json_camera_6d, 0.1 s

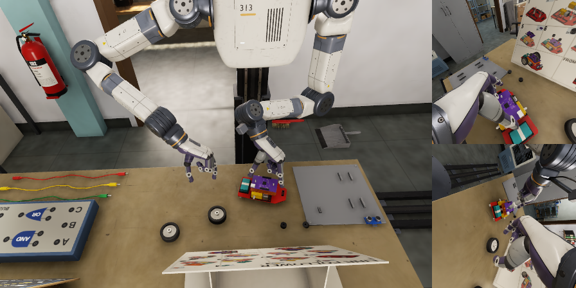R -43 106 848, 9 96 27, 99 -12 9, 39, tips 15 10 124, 15 84 126, 6 44 74, -10 40 66, -21 39 59. L 164 113 857, -14 92 36, -89 -27 36, 64, tips 15 8 124, 15 -100 126, 6 -43 74, -10 -40 66, -21 -40 59. Base. Camera 771, -7 -71 -70
{"right": {"position": [-0.043, 0.106, 0.848], "rotation": [-0.121, -0.257, 0.959, 0.989, -0.118, 0.093], "gripper": 0.039, "thumb": [0.015, 0.010, 0.124], "index": [0.015, 0.084, 0.126], "middle": [0.006, 0.044, 0.074], "ring": [-0.010, 0.040, 0.066], "little": [-0.021, 0.039, 0.059]}, "left": {"position": [0.164, 0.113, 0.857], "rotation": [-0.433, 0.268, -0.861, -0.891, -0.272, 0.363], "gripper": 0.064, "thumb": [0.015, 0.008, 0.124], "index": [0.015, -0.100, 0.126], "middle": [0.006, -0.043, 0.074], "ring": [-0.010, -0.040, 0.066], "little": [-0.021, -0.040, 0.059]}, "base": [0.000, 0.000, 0.000]}

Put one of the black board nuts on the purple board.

{"right": {"position": [-0.043, 0.106, 0.848], "rotation": [-0.122, -0.257, 0.959, 0.989, -0.118, 0.094], "gripper": 0.039, "thumb": [0.015, 0.010, 0.124], "index": [0.015, 0.084, 0.126], "middle": [0.006, 0.044, 0.075], "ring": [-0.010, 0.040, 0.066], "little": [-0.022, 0.039, 0.059]}, "left": {"position": [0.170, 0.118, 0.836], "rotation": [-0.651, 0.240, -0.720, -0.734, -0.440, 0.518], "gripper": 0.064, "thumb": [0.015, 0.007, 0.124], "index": [0.015, -0.101, 0.125], "middle": [0.006, -0.043, 0.074], "ring": [-0.010, -0.040, 0.066], "little": [-0.021, -0.039, 0.060]}, "base": [0.000, 0.000, 0.000]}
